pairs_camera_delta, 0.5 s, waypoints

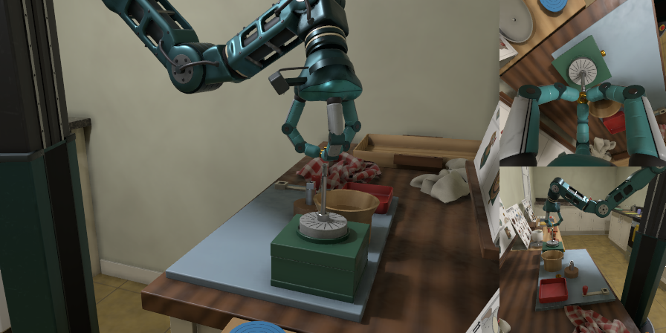R 114 -11 658, 1 96 27, -9 -27 96, 14, tips 0 -15 136, 13 7 136, -14 8 135. Base. Camera 380, -2 -96 -27

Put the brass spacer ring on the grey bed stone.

position x=+0 y=+7 z=+3 rotation rx=-0.3 ry=-0.1 rz=-0.2 grip=-14 thumb thumb_x=+0 thumb_y=+1 thumb_z=-1 index index_x=-3 index_y=-2 index_z=-2 middle middle_x=+4 middle_y=-2 middle_z=-2 | base forward=+0 left=+0 turn_left=+0.0
